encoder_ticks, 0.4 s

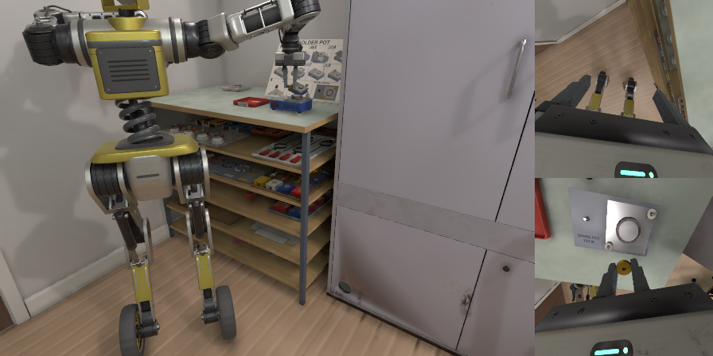R joints 56 122 -66 112 -76 78 -159, 216 -539 961, 0 0 -100, -48 -88 0, 24. L joints 102 15 -90 95 -78 92 -100, 403 -1 1003, 0 0 -100, 0 -100 0, 110. Torso joints 384. Base. Camera -1044 -118 1156, 88 -22 -41, -26 -97 -3
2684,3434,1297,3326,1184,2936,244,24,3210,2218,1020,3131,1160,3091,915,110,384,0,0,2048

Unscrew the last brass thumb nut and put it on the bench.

2698,3562,1135,3363,1188,2820,352,0,3210,2217,1020,3130,1160,3091,915,110,384,0,0,2048
